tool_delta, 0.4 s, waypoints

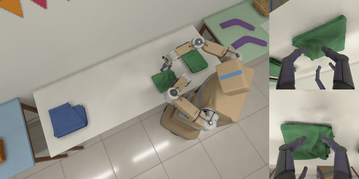R 271 1418 693, 0 100 0, 90 0 43, 42, tips 0 -30 146, 0 29 146. L 336 1418 554, -15 94 32, -99 -13 -9, 42, tips 0 30 146, 0 -29 147. Base. Camera 1512, -2 94 33, 100 2 0

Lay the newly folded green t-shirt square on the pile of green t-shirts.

R502490502500500500501t500500500i500500500 L505506504500501457499t500500500i500500500 B500500500
